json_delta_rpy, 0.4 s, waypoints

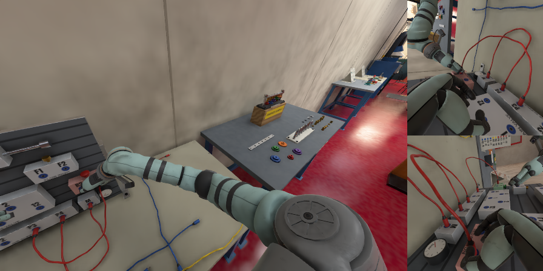R 591 55 166, 57 3 -82, 0 100 4, 12, tips 14 22 91, 14 57 92, 6 36 62. L 551 268 229, 57 14 -81, 0 98 17, 13, tips 14 -22 90, 14 -58 92, 6 -37 62. Base. Head -38 31. Camera 107 -53 638, 64 -52 -57, -61 -79 5

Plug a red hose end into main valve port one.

{"right": {"position": {"x": -11.3, "y": 0.2, "z": 23.5}, "rotation": {"roll": 0.0, "pitch": 0.1, "yaw": 0.0}, "thumb": {"thumb_x": 1.1, "thumb_y": 1.0, "thumb_z": -0.4}, "index": {"index_x": 0.3, "index_y": -0.4, "index_z": 0.1}, "middle": {"middle_x": 0.0, "middle_y": 0.1, "middle_z": 0.6}}, "left": {"position": {"x": 0.0, "y": -0.2, "z": -0.1}, "thumb": {"thumb_x": -0.4, "thumb_y": -0.6, "thumb_z": -0.1}, "index": {"index_x": 0.0, "index_y": 0.2, "index_z": -0.8}, "middle": {"middle_x": 0.0, "middle_y": 0.0, "middle_z": 0.1}}, "base": {"forward": -0.1, "left": 0.0, "turn_left": 0.0}}
